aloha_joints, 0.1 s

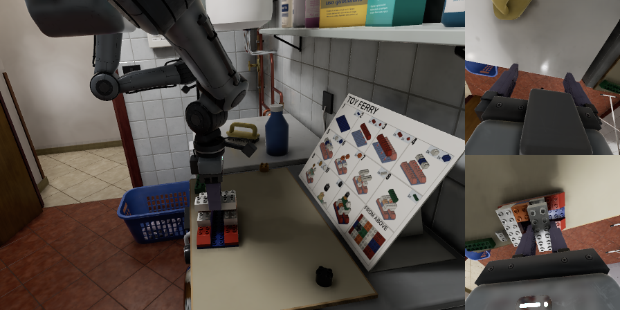R joints 58 63 -109 122 -53 -36 -32, 241 -286 101, -1 0 -100, -16 -99 0, 30. L joints -24 0 2 124 2 -100 -4, 293 260 137, 0 0 -100, 0 -100 0, 94. Torso joints 642. Base. Camera 205 -878 474, 13 91 -40, 98 -17 -7
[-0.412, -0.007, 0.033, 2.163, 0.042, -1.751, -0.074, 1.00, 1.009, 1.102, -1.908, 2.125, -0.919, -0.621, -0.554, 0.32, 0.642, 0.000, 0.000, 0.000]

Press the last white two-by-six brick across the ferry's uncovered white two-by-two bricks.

[-0.412, -0.006, 0.033, 2.162, 0.042, -1.751, -0.073, 1.00, 1.010, 1.099, -1.907, 2.125, -0.921, -0.623, -0.550, 0.00, 0.642, 0.000, 0.000, 0.000]
